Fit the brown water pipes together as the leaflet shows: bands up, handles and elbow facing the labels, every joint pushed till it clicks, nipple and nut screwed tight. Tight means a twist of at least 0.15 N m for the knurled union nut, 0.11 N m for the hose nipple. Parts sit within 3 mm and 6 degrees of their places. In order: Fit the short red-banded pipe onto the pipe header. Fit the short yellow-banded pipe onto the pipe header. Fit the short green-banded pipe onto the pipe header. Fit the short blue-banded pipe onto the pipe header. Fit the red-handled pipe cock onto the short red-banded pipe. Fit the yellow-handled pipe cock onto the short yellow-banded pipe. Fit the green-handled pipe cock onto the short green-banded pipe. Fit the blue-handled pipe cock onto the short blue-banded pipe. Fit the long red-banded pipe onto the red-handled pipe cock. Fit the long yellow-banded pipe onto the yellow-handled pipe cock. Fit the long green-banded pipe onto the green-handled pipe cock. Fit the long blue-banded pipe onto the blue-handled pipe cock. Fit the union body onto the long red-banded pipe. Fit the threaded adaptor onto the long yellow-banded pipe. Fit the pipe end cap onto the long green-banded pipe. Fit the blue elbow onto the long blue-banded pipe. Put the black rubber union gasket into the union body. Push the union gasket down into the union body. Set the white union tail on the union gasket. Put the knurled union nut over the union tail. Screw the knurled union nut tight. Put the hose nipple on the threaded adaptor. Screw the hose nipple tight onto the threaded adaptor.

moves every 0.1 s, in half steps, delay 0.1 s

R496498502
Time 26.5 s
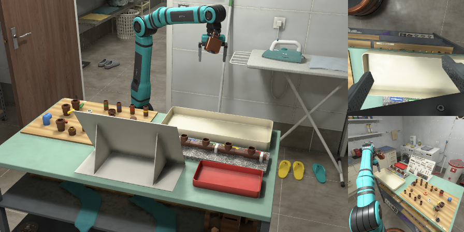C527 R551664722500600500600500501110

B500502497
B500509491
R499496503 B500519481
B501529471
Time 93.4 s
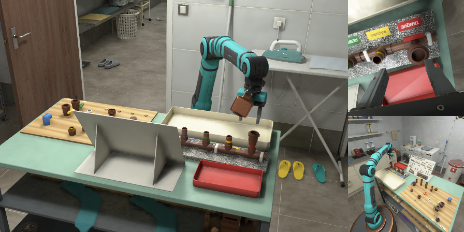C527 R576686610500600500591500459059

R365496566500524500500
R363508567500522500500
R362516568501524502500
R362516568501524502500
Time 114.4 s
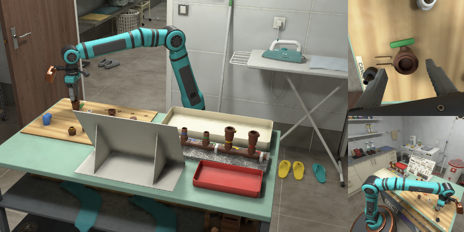C527 R374719723500600500488500401062

R504552498
R504544498
R504526500
R503512501500500500500
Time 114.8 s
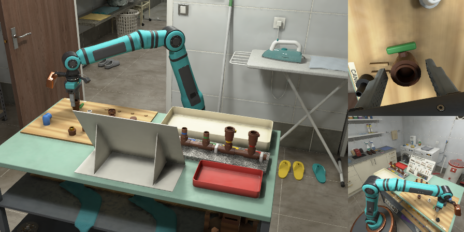C527 R374727723500600500488500401062

hold
R502498499500500500460
R502498499500500500460
R502498499500500500460
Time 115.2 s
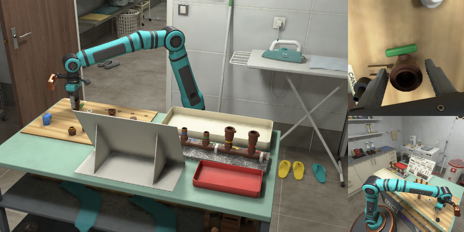C527 R374729723500600500488500401043

R503496501500500500490
R503494501500500500490
R508480498500498500490
R516460492500494500500
R542442476500486500500
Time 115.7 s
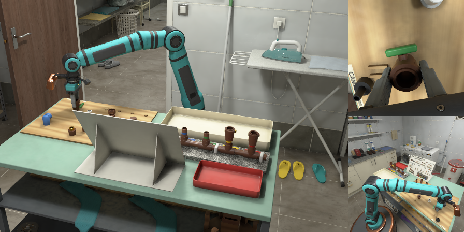C527 R375727723500600500489500401043

R571432458500478500500
R598434442500474500500
R616442433500472500500
R625450428500472500500
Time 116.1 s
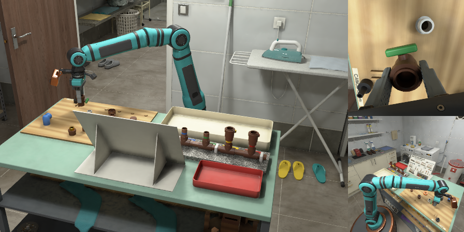C527 R387717715500600500502500400043

R629456423500470500500
R631458422500470500500
R631460422499468498500
R631464422499468498500
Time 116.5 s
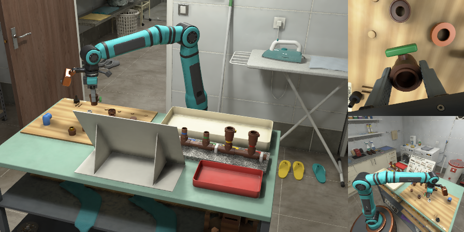C527 R407710703499600501518501402043

R631468422499468498500
R632472420497470499500
R632474420497470499500
R632478420499472498500
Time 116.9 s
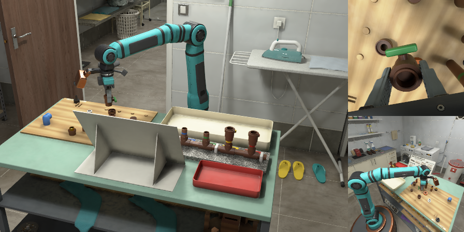C527 R428706691499600500535501406043

R632480420499472498500
R632482420499472498500
R632484420499472498500
R632486420499472498500
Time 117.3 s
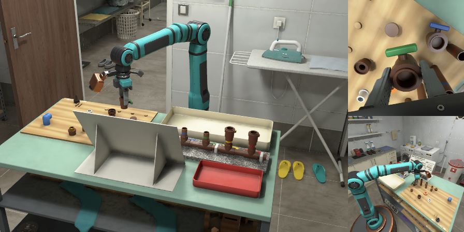C527 R449703678500600500549501413043

R631488418499474498500
R631490418499474498500
R633488417499474498500
R633488417499472498500
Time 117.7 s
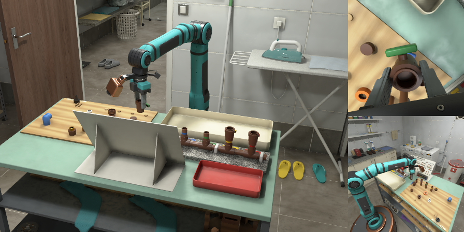C527 R469702665500600501562501421043

R631486418499472498500
R631486418499470498500
R632486420499470498500
R632486420499468498500
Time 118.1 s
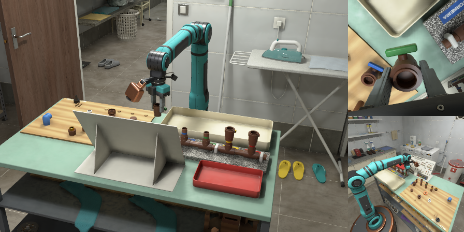C527 R490700652499600501574501432043

R632484420499468498500
R632484420499468498500
R632484420499468498500
R632484420499470498500
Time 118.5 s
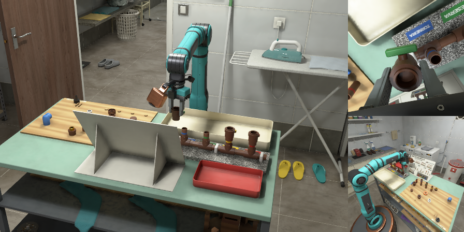C527 R511698639499600501584501447043

R630484421499472498500
R627492423499474498500
R619498429499474498500
R591510446499476498500
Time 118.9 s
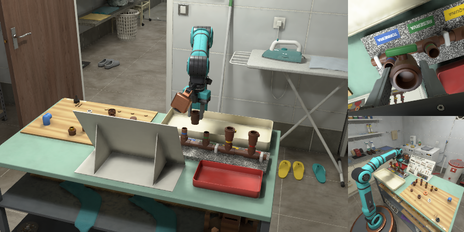C527 R531696627499600501592501460043

R562518463499480498500
R531514482
R512508494
hold
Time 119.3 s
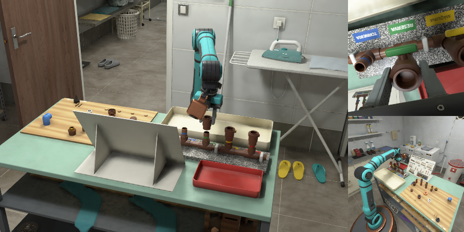C527 R539699622500600500595500468043

hold
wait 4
R498496505
hold
hold
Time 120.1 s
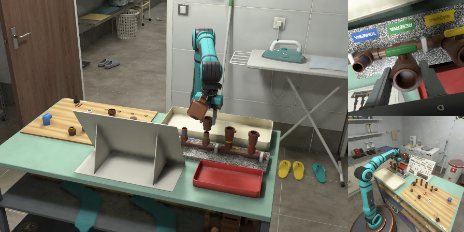C527 R539699622500600500595500468043

hold
R499498503
hold
R499500503
R500510504
R498522505
R498530505
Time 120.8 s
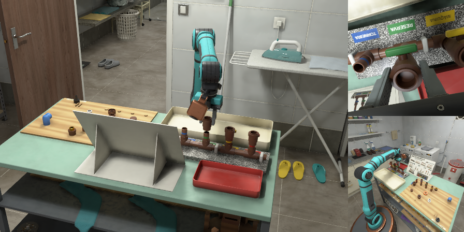C527 R539700622500600500595500468043

R499532503
R499532503
R501532502
R500532504
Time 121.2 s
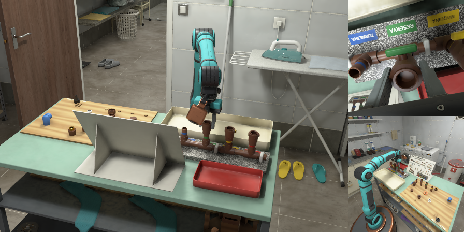C527 R538706622500600500595500468043

R500528504
R499524503
R499522503
R499510503
R499498503
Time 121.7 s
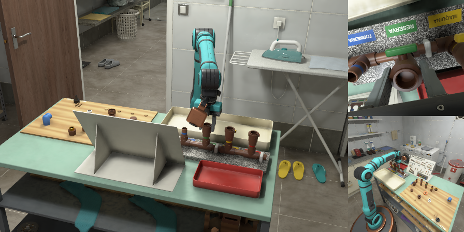C527 R539707622500600500595500468043

R499494503
hold
hold
hold
R499494503500498500516
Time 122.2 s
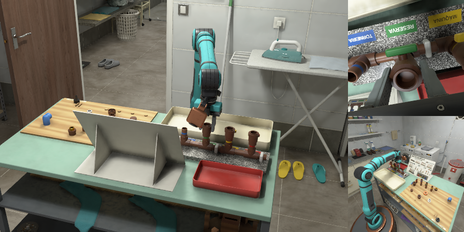C527 R539707622500600500595500468043

hold
hold
hold
R502496504
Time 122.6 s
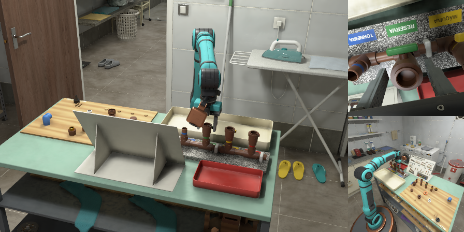C527 R538707622500600500595500469059

R500482504
R499460503
R497428504
R490404507498504501500
R465398520498514501500
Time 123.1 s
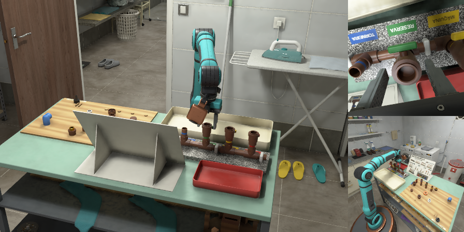C527 R538700622500600500595500469059

R436410538500526500500
R408448553500534500500
R392486561500534500503
R382518564500530500500
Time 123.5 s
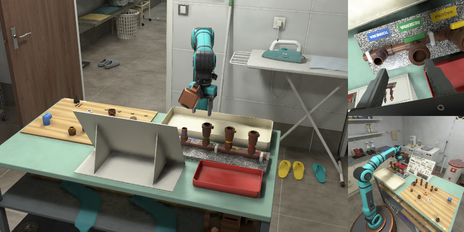C527 R528688627500600500590500457059

R380536565501528502500
R380544565501528502500
R382550564501530502500
R384554563501532502500
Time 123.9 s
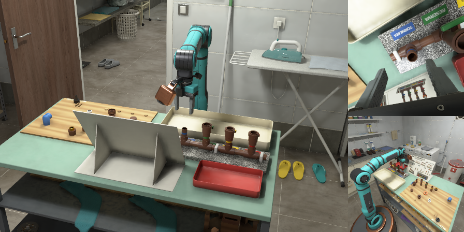C527 R509694637500600500582500443062

R385554565501534502500
R383550566501534502500
R380544565499532503500
R379538566498528501500
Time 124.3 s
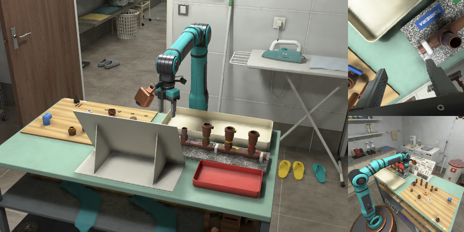C527 R491702647500600500570500428062

R377534567498526501500
R377530567501524502500
R377530567501522502500
R384534563501522502500
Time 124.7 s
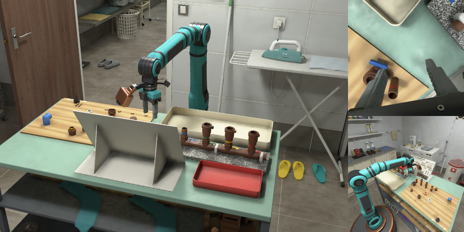C527 R471708657501600500558499419062

R395538557501524502500
R421538543501522502500
R449534527501518502500
R474522516
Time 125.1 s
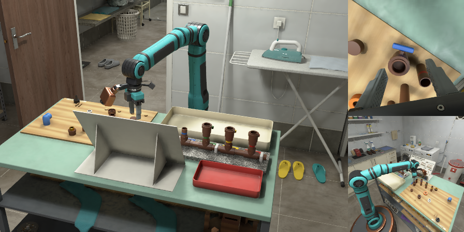C527 R455714665501600500548500412062

R490512507
hold
hold
hold
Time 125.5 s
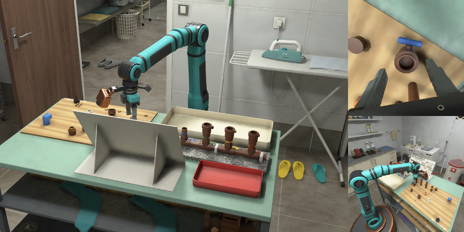C527 R453717666500600500545500411062

R503516501
R503532501
R503548501
R503548501
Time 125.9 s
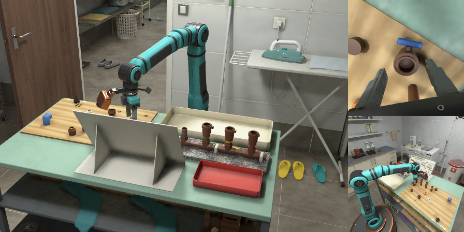C527 R453721666500600500545500411062

R503536501
hold
hold
R501498502498500501460
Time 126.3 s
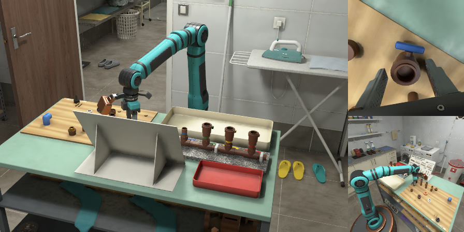C527 R454725666500600500545500411062

R499498503498500501460
R499498503500500500460
R501498502500500500490
R501496502500500500490
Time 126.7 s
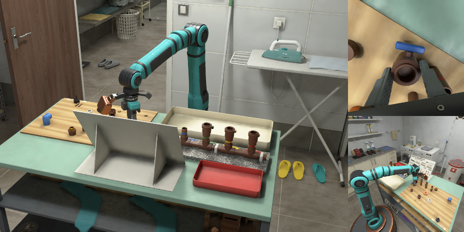C527 R453725666500600500545500411043

R504482500500498500490
R508466498500494500500
R523448488500482500500
R543438478500468500500
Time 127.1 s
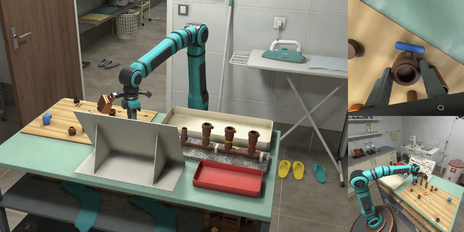C527 R455722665500600500548500412043

R566438463500456500500
R584442454500450500500
R594448446500448500500
R600452445499448498500
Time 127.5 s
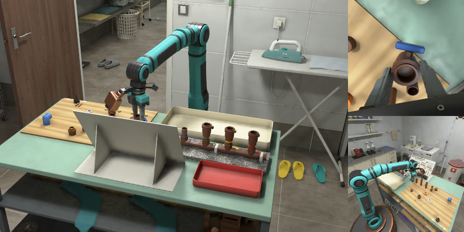C527 R466713658499600500569501427043

R603452442499448498500
R607450442499448498500
R608450439499448498500
R610448438499448498500
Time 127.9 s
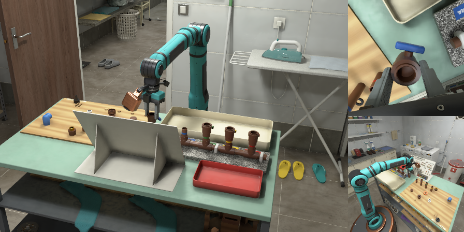C527 R483705649499600500587501450043

R608450439499446498500
R604452441499446498500
R602454444499448498500
R600458445499448498500
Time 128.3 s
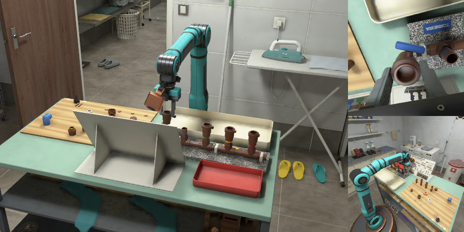C527 R499698639499600500597501477043

R593466449499450498500
R582478455499452498500
R559496467500464500500
R535508481500474500500
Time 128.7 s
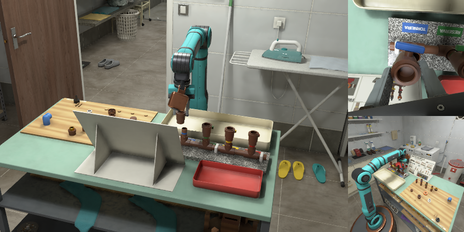C527 R513694631500600500600500504043

R517510493
hold
R503500501499498498500
hold
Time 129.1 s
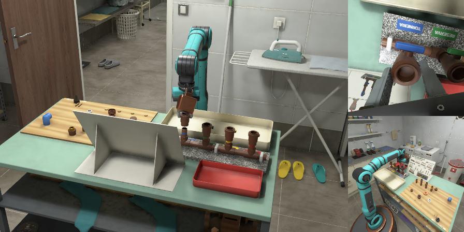C527 R515696630500600500600500510043

hold
hold
R498510505
R498522505
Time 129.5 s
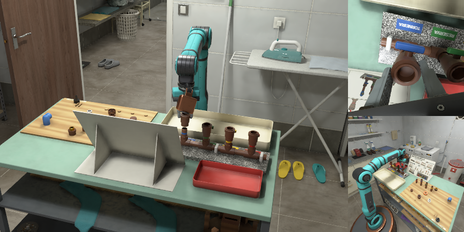C527 R515696630500600500600500510043

R498532505
R500534504
R500534504
R500532504
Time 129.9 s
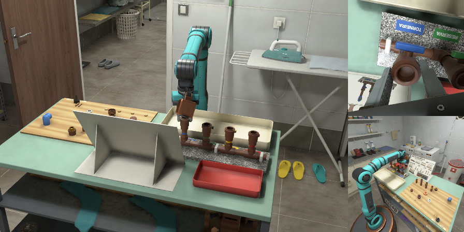C527 R515702630500600500600500510043

R499530503
R499528503
hold
hold
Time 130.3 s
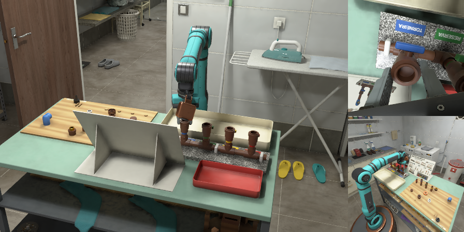C527 R515704630500600499600500510043

R499506503
R499494503
R499490503
hold
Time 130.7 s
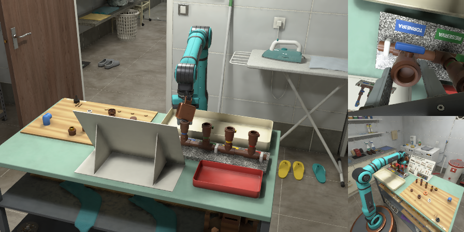C527 R515705630500600500600500510043

hold
hold
R500496504500500500500
hold
hold
hold
R499496503500500500500
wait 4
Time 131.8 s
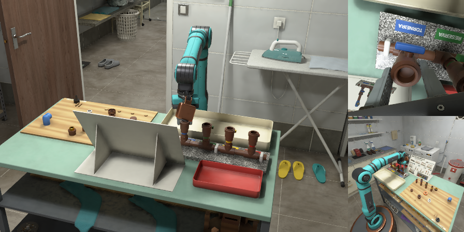C527 R515705630500600500600500509043

hold
hold
hold
R499498503500500500516
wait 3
R502494504
R502478504
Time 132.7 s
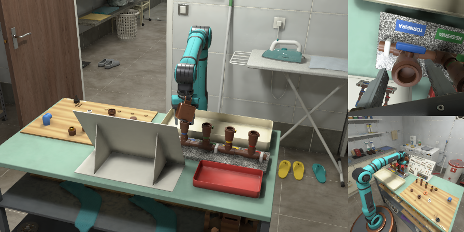C527 R515705630500600500600500509059

R500456504
R489428506501496502500
R476410510501490502493
R443426521500480500500
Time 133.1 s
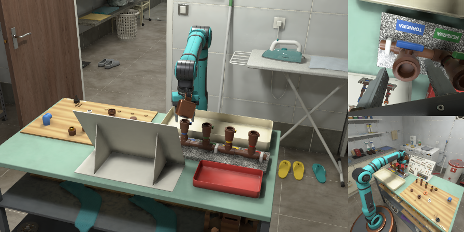C527 R514698631500600500599500510059

R409462534500474500490
R382502542500470500500
R372526544500470500500
R370538545500472500500
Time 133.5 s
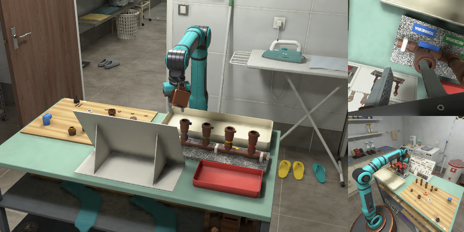C527 R500692635500600500597500524043

R371542547500474500500
R371544547501476502500
R370544545501476502500
R370546545501474502500
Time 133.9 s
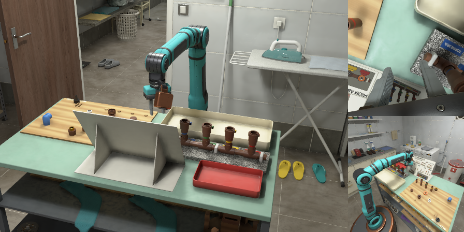C527 R480699642500600500593500538043

R370544545500472500500
R376546544498474501500
R388550541501476502500
R416550530501480502500
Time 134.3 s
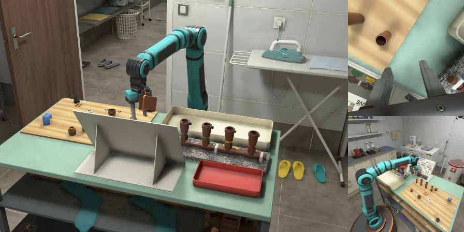C527 R460707648501600500586500551043

R445546520501486502500
R474530511
hold
hold
